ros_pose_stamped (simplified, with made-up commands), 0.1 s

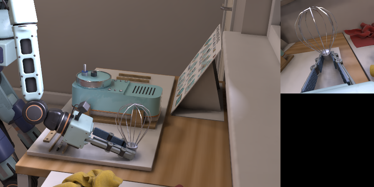R 556 -369 755, 92 12 -38, 13 -99 0, 31. Base. Camera 685 -1514 1366, -8 93 -35, 99 11 6
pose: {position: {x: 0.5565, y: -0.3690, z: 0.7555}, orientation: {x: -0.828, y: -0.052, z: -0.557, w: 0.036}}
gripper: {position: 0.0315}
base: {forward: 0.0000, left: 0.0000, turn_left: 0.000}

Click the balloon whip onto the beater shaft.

pose: {position: {x: 0.5564, y: -0.3687, z: 0.7552}, orientation: {x: -0.828, y: -0.052, z: -0.557, w: 0.037}}
gripper: {position: 0.0465}
